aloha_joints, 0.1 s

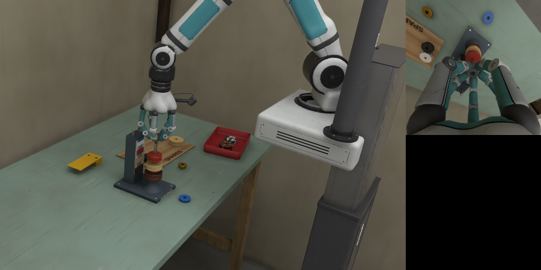R joints -33 28 115 0 37 -43, 457 262 198, 0 0 -100, 24 97 0, 21, tips 0 -19 145, 16 -5 145, 10 14 145, -11 15 146, -18 -6 145. Torso joints 788. Camera -269 1315 789, 43 -80 -41, -85 -52 12
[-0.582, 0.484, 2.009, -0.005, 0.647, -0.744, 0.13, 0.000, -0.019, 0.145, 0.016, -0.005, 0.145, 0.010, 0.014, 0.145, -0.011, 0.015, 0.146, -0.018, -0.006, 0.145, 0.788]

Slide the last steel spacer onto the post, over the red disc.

[-0.583, 0.491, 2.009, -0.004, 0.640, -0.742, 0.04, 0.000, -0.014, 0.143, 0.006, -0.003, 0.140, 0.006, 0.008, 0.141, -0.006, 0.008, 0.141, -0.009, -0.002, 0.140, 0.788]
